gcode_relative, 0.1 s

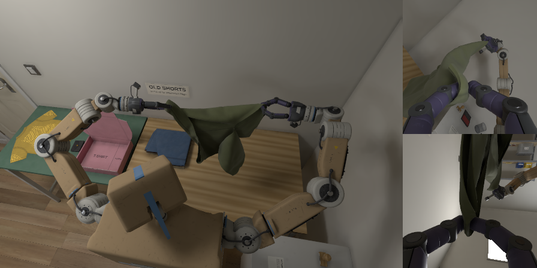R 459 -303 1500, 18 98 -9, -98 18 0, 0, tips 0 -10 144, 0 5 142. L 409 68 1500, 20 -96 -17, -53 -26 81, 0, tips 0 4 147, 0 -11 147. Base. Camera -172 -202 2144, 58 14 -80, 18 -98 -5

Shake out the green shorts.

G4 P0
